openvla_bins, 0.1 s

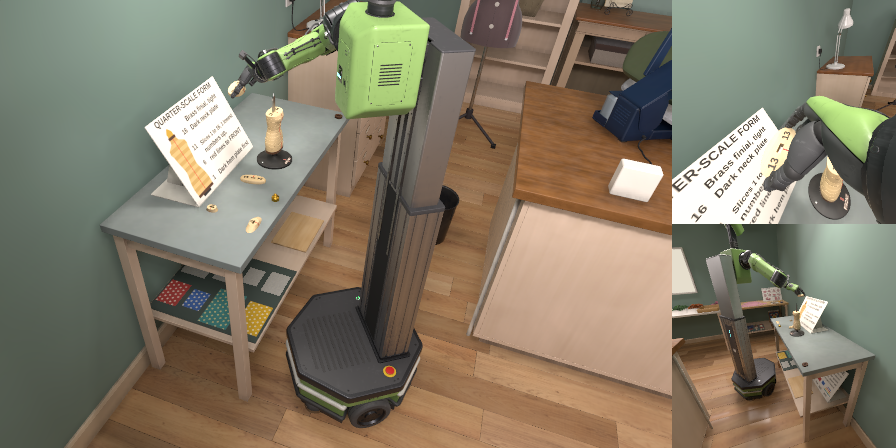R -324 -453 1623, -68 48 55, 9 -70 71, 60, tips 15 -4 124, 15 96 125, 7 45 62, -10 43 56. Base. Camera 1811, 6 -77 -64

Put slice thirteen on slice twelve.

128 128 128 128 128 128 119 128 128 128 128 128 128 128 128 128 128 128 128 128 128 119
